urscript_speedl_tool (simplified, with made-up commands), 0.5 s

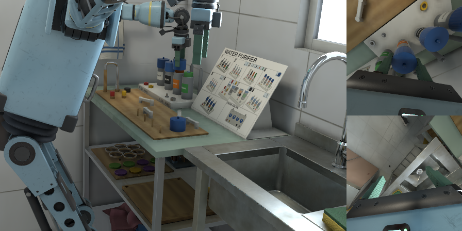R 81 190 1193, -1 100 0, 19 0 98, 110. L 51 367 2088, 2 100 6, 32 -7 95, 57. Base. Camera 543, 2 28 96, 100 -6 0

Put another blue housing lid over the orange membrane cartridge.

right: speedl(in_tool([0.000, 0.000, 0.000, 0.00, 0.00, 0.00]), a=5)
right: rq_move(0)
left: speedl(in_tool([-0.001, -0.002, 0.033, -0.03, 0.00, -0.06]), a=5)
left: rq_move(144)
set_base([0.000, 0.000, 0.000])
